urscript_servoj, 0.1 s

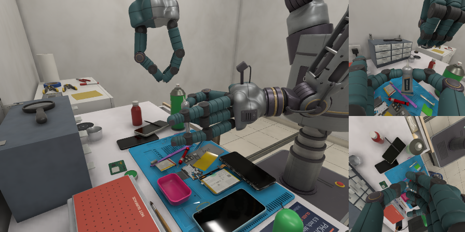R joints 8 57 18 63 -33 72 -134, 830 -185 1026, -10 5 -99, -87 47 11, 3, tips 0 -16 232, 37 8 232, 0 16 235, -37 8 232. L joints 7 72 -1 105 -47 -69 84, 819 -78 930, 73 -67 -13, -66 -74 11, 26, tips 0 30 208, 37 -139 226, 0 -24 210, -37 -125 232. Torso joints 177. Camera 1126 373 1135, -48 -79 -39, -85 52 -2
servoj([0.1328, 0.9995, 0.3057, 1.0940, -0.5810, 1.2541, -2.3406]) # right
rq_move(251) # right
set_thumb([0.000, -0.016, 0.232]) # right
set_index([0.037, 0.008, 0.232]) # right
set_middle([0.000, 0.016, 0.235]) # right
set_ring([-0.037, 0.008, 0.232]) # right
servoj([0.1240, 1.2621, -0.0239, 1.8253, -0.8275, -1.1985, 1.4652]) # left
rq_move(222) # left
set_thumb([0.000, 0.030, 0.208]) # left
set_index([0.037, -0.139, 0.226]) # left
set_middle([0.000, -0.024, 0.210]) # left
set_ring([-0.037, -0.125, 0.232]) # left
set_torso([0.177])

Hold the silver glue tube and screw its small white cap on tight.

servoj([0.0783, 1.0066, 0.3107, 1.1229, -0.5734, 1.2411, -2.2732]) # right
rq_move(255) # right
set_thumb([0.000, -0.011, 0.229]) # right
set_middle([0.000, 0.005, 0.231]) # right
servoj([0.1710, 1.3318, -0.0490, 1.7137, -1.0075, -1.3190, 1.4980]) # left
rq_move(241) # left
set_thumb([0.000, 0.026, 0.206]) # left
set_index([0.037, -0.143, 0.224]) # left
set_middle([0.000, -0.017, 0.207]) # left
set_ring([-0.037, -0.124, 0.232]) # left
